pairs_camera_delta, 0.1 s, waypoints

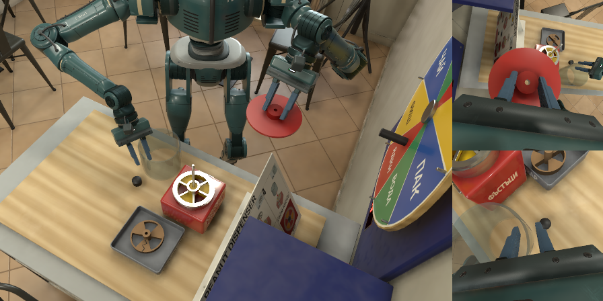R -267 26 1101, 25 88 41, -84 40 -35, 30. L 122 -100 851, -37 84 40, -83 -49 27, 39. Base. Camera 1037, 6 -57 -82

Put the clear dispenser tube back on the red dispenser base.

R: position x=+0 y=+0 z=-1 rotation rx=-0.1 ry=+0.4 rz=-0.3 grip=-30 | L: position x=+0 y=+0 z=+0 grip=-10 | base forward=+0 left=+0 turn_left=+0.0
